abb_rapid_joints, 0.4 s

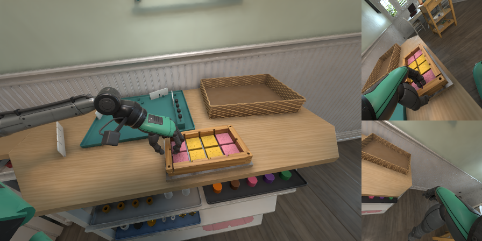R joints 92 78 -34 112 -94 102 -151, 444 -358 293, 0 0 -100, 100 0 0, 96, tips 15 -12 123, 21 106 124, 4 106 125, -13 107 122, -28 104 102. L joints 88 91 -77 136 100 -52 -18, 392 201 53, 3 -2 -100, -52 85 -3, 27, tips 15 -25 124, 24 -68 126, 6 -68 126, -10 -41 60, -22 -40 55. Torso joints 190. Base. Head 23 29. Camera 168 36 387, 70 35 -63, 39 -92 -8
T_ROB_R: MoveAbsJ [92.0,78.0,-34.5,111.7,-94.2,102.4,-151.0], vmax, fine, tool0;
T_ROB_R: g_MoveTo 96.0;
T_ROB_R: Set_thumb [15.0,-12.1,123.1];
T_ROB_R: Set_index [21.1,105.7,124.2];
T_ROB_R: Set_middle [4.0,106.3,125.3];
T_ROB_R: Set_ring [-12.5,106.7,121.6];
T_ROB_R: Set_little [-28.1,104.4,102.2];
T_ROB_L: MoveAbsJ [87.9,90.6,-76.7,135.5,100.4,-52.2,-17.5], vmax, fine, tool0;
T_ROB_L: g_MoveTo 27.3;
T_ROB_L: Set_thumb [14.9,-25.4,124.4];
T_ROB_L: Set_index [23.8,-67.5,125.6];
T_ROB_L: Set_middle [5.7,-67.9,125.6];
T_ROB_L: Set_ring [-10.1,-41.1,60.2];
T_ROB_L: Set_little [-21.8,-40.0,54.5];
Set_torso [190.4];
Set_base [0.0,0.0,0.0];
Set_head [23.4,28.8];

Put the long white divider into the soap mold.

T_ROB_R: MoveAbsJ [92.1,78.0,-34.4,111.8,-94.2,102.5,-150.9], vmax, fine, tool0;
T_ROB_L: MoveAbsJ [90.2,92.6,-73.4,135.1,105.4,-56.0,-18.8], vmax, fine, tool0;
T_ROB_L: g_MoveTo 27.1;
T_ROB_L: Set_thumb [15.2,-25.7,124.4];
T_ROB_L: Set_index [23.8,-67.9,125.6];
T_ROB_L: Set_middle [5.7,-68.2,125.6];
T_ROB_L: Set_ring [-10.0,-40.2,65.8];
T_ROB_L: Set_little [-21.5,-39.1,59.3];
Set_base [0.2,-0.1,0.0];
Set_head [23.6,28.8];
